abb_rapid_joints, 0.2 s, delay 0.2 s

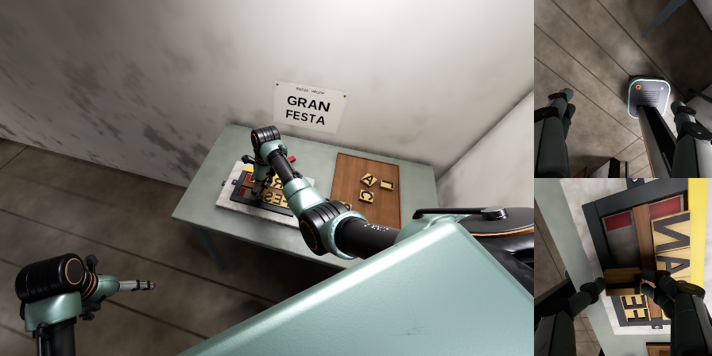R joints 29 -1 62 5 -96 52, 552 -200 953, -8 11 -99, 63 -77 -14, 45, tips 0 -31 145, 12 31 146, -12 31 146. L joints -8 12 118 13 -109 96, 363 280 1001, 0 0 -100, 0 -100 0, 126, tips 0 75 145, 12 -74 147, -12 -74 147. Torso joints 924. Base. Camera 120 -29 1676, 53 -24 -81, -41 -91 0
T_ROB_R: MoveAbsJ [29.3,-1.4,62.0,5.0,-96.0,51.8], vmax, fine, tool0;
T_ROB_R: g_MoveTo 45.0;
T_ROB_R: Set_thumb [0.0,-31.3,145.0];
T_ROB_R: Set_index [11.5,30.8,146.2];
T_ROB_R: Set_middle [-11.5,30.9,146.3];
T_ROB_L: MoveAbsJ [-8.4,12.3,118.3,12.8,-109.3,96.1], vmax, fine, tool0;
T_ROB_L: g_MoveTo 126.1;
T_ROB_L: Set_thumb [0.0,75.1,145.4];
T_ROB_L: Set_index [11.5,-74.1,146.5];
T_ROB_L: Set_middle [-11.5,-74.1,146.5];
Set_torso [924.4];
Set_base [0.0,0.0,0.0];

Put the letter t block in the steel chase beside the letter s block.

T_ROB_R: MoveAbsJ [28.7,-0.7,63.0,5.9,-96.2,51.5], vmax, fine, tool0;
T_ROB_R: g_MoveTo 30.2;
T_ROB_R: Set_thumb [0.0,-18.7,141.8];
T_ROB_R: Set_index [11.5,21.0,144.6];
T_ROB_R: Set_middle [-11.5,21.2,144.7];
T_ROB_L: MoveAbsJ [-8.7,10.7,119.3,10.9,-110.0,95.4], vmax, fine, tool0;
Set_base [-8.5,-35.4,4.3];
